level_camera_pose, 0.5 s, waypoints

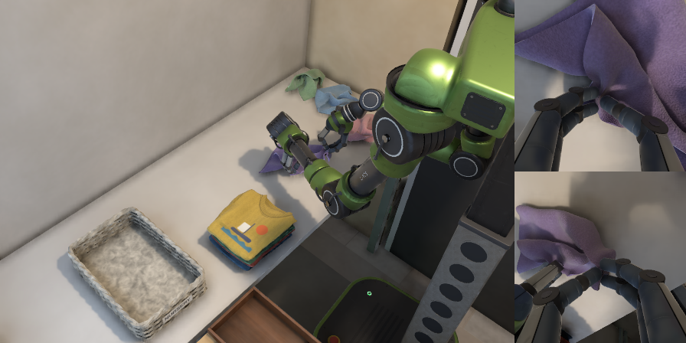R 259 1147 1236, -21 98 -1, 98 21 3, 0, tips 0 -7 142, 12 8 144, -12 7 144. L 141 1212 1202, -1 100 0, 80 0 60, 0, tips 0 8 143, 12 -10 145, -12 -9 145. Base. Camera 2050, 1 72 70, 100 -1 0
R565787559479598499598521503000t500500500i500500500m500500500 L535803550499600500580500560000t500500500i500500500m500500500 B500500500

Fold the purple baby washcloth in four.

Rt500522486i500481491m500483491 L536803551500600500580500560000t500476486i500521490m500520490
